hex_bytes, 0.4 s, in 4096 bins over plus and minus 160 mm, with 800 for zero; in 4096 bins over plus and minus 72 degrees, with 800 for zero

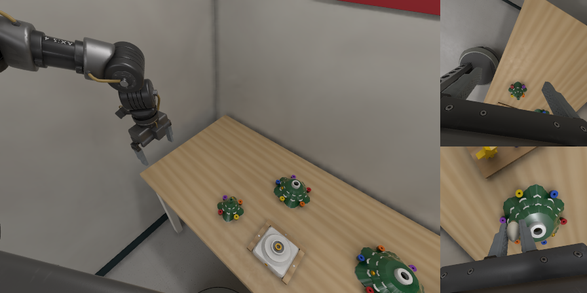R 663 662 84, 1 100 0, -84 1 -55, 20. L -206 475 422, 0 100 0, 52 0 85, 110. Base. Camera 813, 0 74 67, 100 0 0

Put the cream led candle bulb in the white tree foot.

418AEA8408017FE547D4E800800800800800800000800800800
